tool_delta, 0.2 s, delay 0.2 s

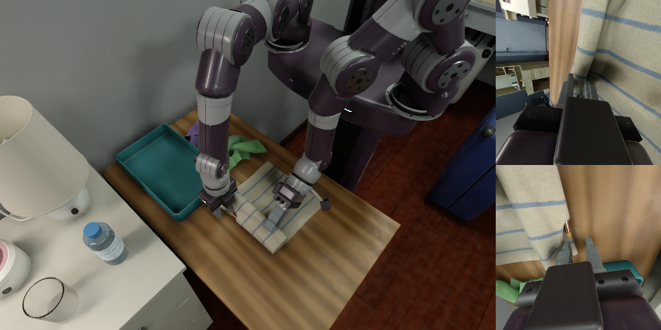R -91 768 416, 0 100 1, -68 1 -73, 29. L 50 755 357, -53 62 -58, 43 78 45, 20. Base. Camera 790, -2 80 60, 100 2 0

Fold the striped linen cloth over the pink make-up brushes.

R500501501500500500496 L500500500500500500498 B500500500
